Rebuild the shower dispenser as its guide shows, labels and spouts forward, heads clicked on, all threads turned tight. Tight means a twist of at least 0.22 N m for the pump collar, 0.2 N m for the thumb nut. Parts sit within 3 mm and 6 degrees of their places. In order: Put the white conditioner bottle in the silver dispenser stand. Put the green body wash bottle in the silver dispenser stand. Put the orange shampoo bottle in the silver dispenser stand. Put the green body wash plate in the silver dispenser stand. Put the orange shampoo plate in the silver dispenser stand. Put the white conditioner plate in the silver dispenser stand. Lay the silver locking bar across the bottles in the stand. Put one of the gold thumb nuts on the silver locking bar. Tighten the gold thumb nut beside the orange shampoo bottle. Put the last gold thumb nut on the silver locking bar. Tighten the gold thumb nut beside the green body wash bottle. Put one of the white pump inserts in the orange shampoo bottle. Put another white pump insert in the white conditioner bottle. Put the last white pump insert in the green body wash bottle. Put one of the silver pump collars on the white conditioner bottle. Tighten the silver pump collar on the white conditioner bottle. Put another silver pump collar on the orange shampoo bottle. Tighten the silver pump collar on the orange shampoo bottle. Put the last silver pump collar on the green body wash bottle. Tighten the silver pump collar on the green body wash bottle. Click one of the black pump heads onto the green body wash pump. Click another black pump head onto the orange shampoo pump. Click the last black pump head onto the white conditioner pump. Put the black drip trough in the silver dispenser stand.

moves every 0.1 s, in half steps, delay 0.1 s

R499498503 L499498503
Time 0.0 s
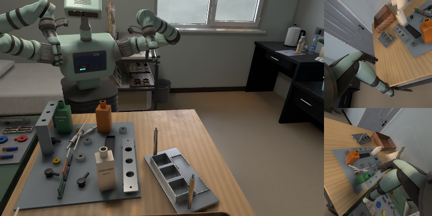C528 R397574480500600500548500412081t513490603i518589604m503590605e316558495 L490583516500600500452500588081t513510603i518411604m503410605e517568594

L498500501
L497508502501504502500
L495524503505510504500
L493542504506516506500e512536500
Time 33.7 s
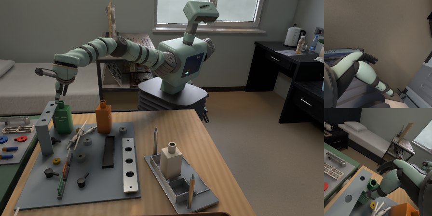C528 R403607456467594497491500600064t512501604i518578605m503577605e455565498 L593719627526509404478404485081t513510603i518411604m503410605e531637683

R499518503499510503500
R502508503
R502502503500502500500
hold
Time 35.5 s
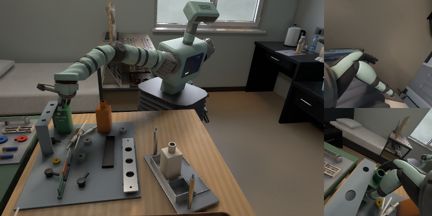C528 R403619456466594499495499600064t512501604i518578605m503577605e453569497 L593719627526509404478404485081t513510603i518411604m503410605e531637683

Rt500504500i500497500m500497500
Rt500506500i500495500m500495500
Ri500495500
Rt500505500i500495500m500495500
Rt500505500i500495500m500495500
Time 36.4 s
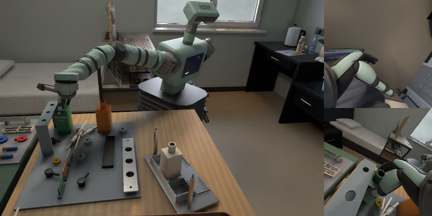C528 R403619456466594499495499600050t513507604i518569605m503570605e453569497 L593719627526509404478404485081t513510603i518411604m503410605e531637683

Rt501521498i500490499m500495499
Rt501521497i500488499m500494499
R501484502t501521497i500487499m500492499
R506474501t501520497
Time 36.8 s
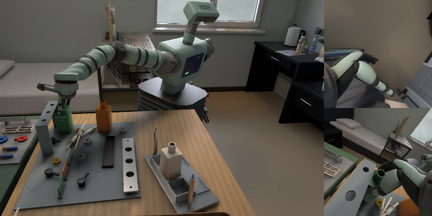C528 R403618456466594499496500600047t513510605i518569605m503570605e453569497 L593719627526509404478404485081t513510603i518411604m503410605e531637683

R524472497
R540470492500498500500
R540450492500490500500
R532426494498482501500
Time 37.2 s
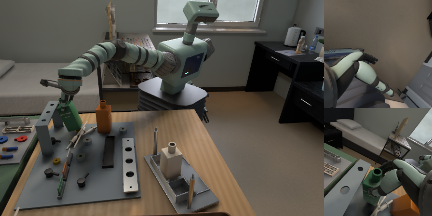C528 R409611454466594498492499600047t512510605i518569605m503569605e454564499 L593719627526510404478404484081t513510603i518411604m503410605e531637683

R523410495500476500500e519450516
R518400496500472500500e530444514
R521398492500468500500e531448516
R529404489500466500500
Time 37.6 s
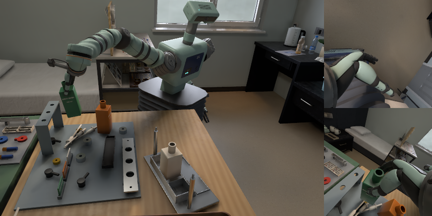C528 R414590452466594491472499596047t512510605i518569605m503569605e459552503 L593719627526509404478404485081t513510603i518411604m503410605e531637683

R545426481500464500500
R559454473499464498500t503520496i499487498
R570478468499464498500
R578492463500462500500
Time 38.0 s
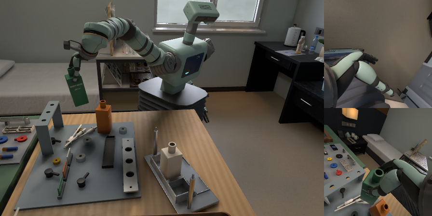C528 R426579446471594482446500584047t513510604i518569605m503569605e464546507 L593719627526510404478404485081t513510603i518411604m503410605e531637683

R582498461500462500500e504496500
R583498463499464498500e501502494
R581498464499464498500
R581498464499464498500
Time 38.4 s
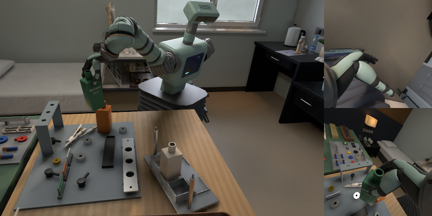C528 R444579437476594474425499566047t513510604i518569605m503569605e465545506 L593719627526510404478404485081t513510603i518411604m503410605e531637683

R583498463499464498500
R582498461499462498500
R582498461501462497500e510514475
R582498461501462497500
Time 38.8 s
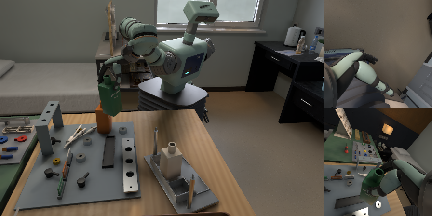C528 R463579428485594469409499542047t513510604i518569605m503569605e468546502 L593719627526510404478404485081t513510603i518411604m503410605e531637683

R580498462499462498500
R580498462499462498500t500520497
R580498462499464498500
R580496462499464498500
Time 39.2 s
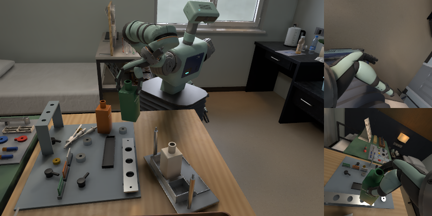C528 R481579419494594467401499516047t513510604i518569605m503569605e474548496 L593719627526510404478404485081t513510603i518411604m503410605e531637683

R579498460499462498500
R577502461499462498500
R569518467498464497500e514522477
R556540472498464497500
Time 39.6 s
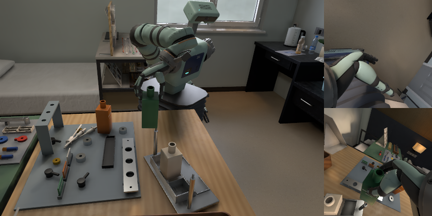C528 R498582411503594467401499487047t512509604i518568605m503569605e481551491 L593719627526510404478404484081t513510603i518411604m503410605e531637683

R537566479499464498500
R521584489499468498500
R513582494498474497500
R508568497498478497500
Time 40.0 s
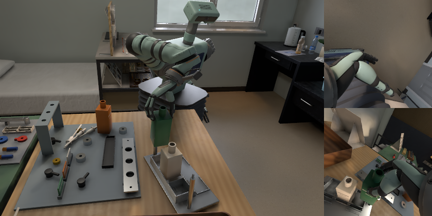C528 R505599407511594468407499464047t512509604i518568605m503569605e474559487 L593719626526510404478404484081t513510603i518411604m503410605e531637683

R504548500499484498500
R503530501500492500500
R501516502502496499500
R501504502
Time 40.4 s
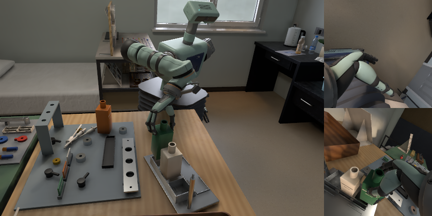C528 R506607406514594469410500457047t512509604i518568605m503569605e471563486 L593719627526510404478404485081t513510603i518411604m503410605e531637683

R499498503
hold
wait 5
R499496506
hold
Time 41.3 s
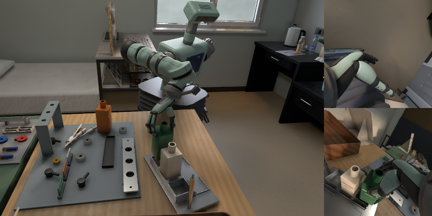C528 R506607407515594469410500457047t512509604i518568605m503569605e471564486 L593719627526510404478404485081t513510603i518411604m503410605e531637683

hold
R499494503
hold
hold
R499496503497500499500
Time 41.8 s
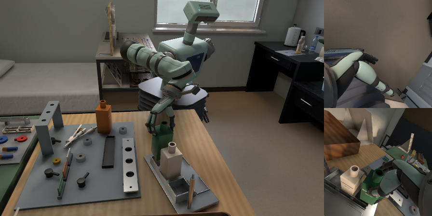C528 R506607407515594469410500457047t512509604i518568605m503569605e471564486 L593719627526510404478404485081t513510603i518411604m503410605e531637683

R498496504492500498500
R498498504488502496500
R500498504487502494500
R500496504488502496500
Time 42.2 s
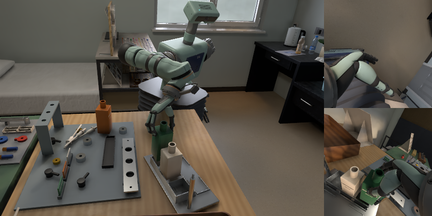C528 R506608406517591463410499457047t512509604i518568605m503569605e466570486 L593719627526510404478404484081t513510603i518411604m503410605e531637683

R500496504491502496500
R500496504493500497500
R501496502496500498500
R499498503
